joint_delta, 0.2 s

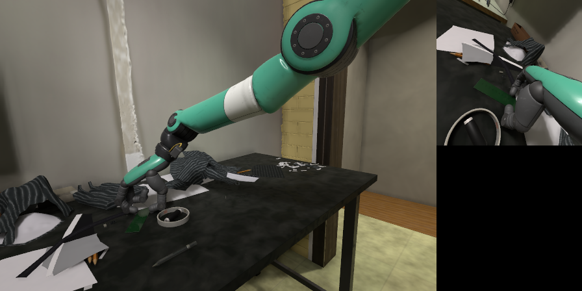R joints -11 41 32 32 -49 -58, 769 237 750, 0 0 -100, 60 80 0, 14, tips 25 33 133, 26 82 135, 9 54 89. Camera 194 430 1036, 76 -62 -18, -64 -77 -4

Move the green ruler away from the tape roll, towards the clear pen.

R493469569480471533486t500505498i501495498m500500496
